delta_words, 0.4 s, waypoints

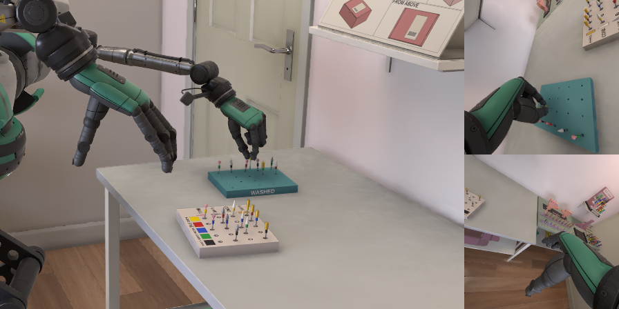R -134 320 996, 0 100 0, 100 0 7, 96, tips 15 -12 123, 21 106 124, 4 106 125, -13 107 122, -28 104 102. L 65 539 1751, 20 97 11, -81 10 58, 0, tips 15 -39 124, 16 -56 125, 7 -44 72, -9 -41 65, -21 -39 58. Camera 614, 1 30 96, 100 -4 0

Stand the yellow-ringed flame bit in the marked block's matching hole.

R right 0 L left 20 up 31 near 80 ccw 2 open 1t500498500i500501499m500500500r500501500l500500500
